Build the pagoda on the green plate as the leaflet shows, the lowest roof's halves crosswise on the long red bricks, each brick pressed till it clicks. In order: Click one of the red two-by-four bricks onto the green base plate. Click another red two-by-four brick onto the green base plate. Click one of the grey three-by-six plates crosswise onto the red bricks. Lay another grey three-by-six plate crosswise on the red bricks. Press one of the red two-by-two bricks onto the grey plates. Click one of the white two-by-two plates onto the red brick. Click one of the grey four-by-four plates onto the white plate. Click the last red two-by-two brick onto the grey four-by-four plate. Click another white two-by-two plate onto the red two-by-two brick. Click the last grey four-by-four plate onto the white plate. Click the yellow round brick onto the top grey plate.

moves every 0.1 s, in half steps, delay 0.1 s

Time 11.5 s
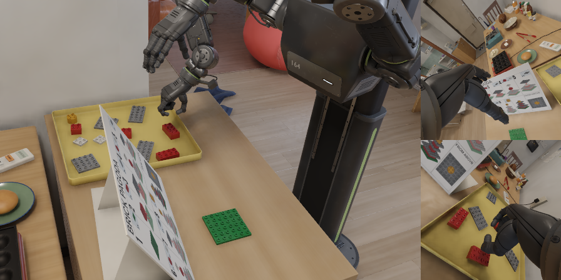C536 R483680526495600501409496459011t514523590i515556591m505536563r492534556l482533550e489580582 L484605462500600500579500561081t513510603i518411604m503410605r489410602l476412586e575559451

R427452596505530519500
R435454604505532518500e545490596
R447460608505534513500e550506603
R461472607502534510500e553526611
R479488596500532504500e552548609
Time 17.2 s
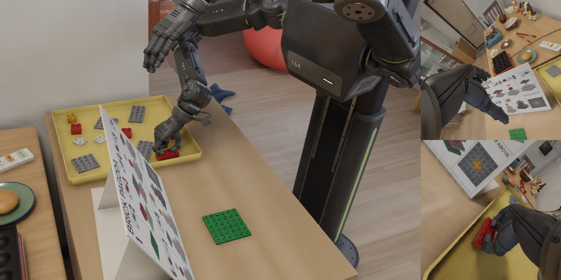C536 R482703507500600500414500450011t515523590i514556591m505536563r492534556l482533550e492637591 L484605462500600500579500561081t513510603i518411604m503410605r489410602l476412586e575558451

Rt500502501i500498501
Rt500504501i500496501
R502502499i501496500
Rt500499500i501495500
Ri500499500
Rt500502499i500497499m500500499r500500498l500500499
Rm500500498l500500498
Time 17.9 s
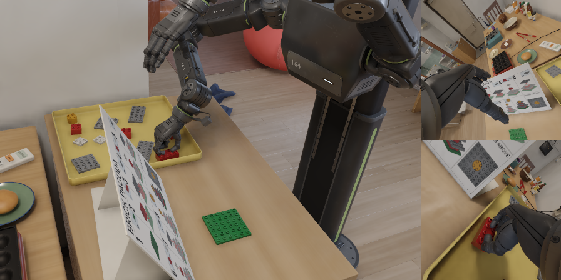C536 R482703507500600500414500450009t515523591i515552592m505536563r492534556l482533550e492637591 L484605462500600500579500561081t513510603i518411604m503410605r489410602l476412586e575558451

Rm500500497r500500497
Rm500500497l501500498
hold
Rm500500498r500501498l501501498
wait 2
R502492499
R502480499500498500500
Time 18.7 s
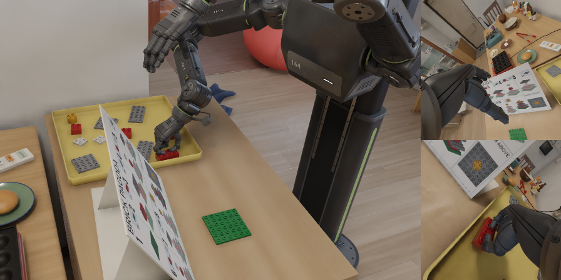C536 R482703507500600500414500450008t515524590i515552592m505536558r492535552l482534547e492637591 L484605462500600500579500561081t513510603i518411604m503410605r489410602l476412586e575558451

R503458497500490500500
R509442490500480500500t500503499i500497499m500501499r500500499
R527450469500468500500
R543468443498460501500
R553486426500454500500e486504447
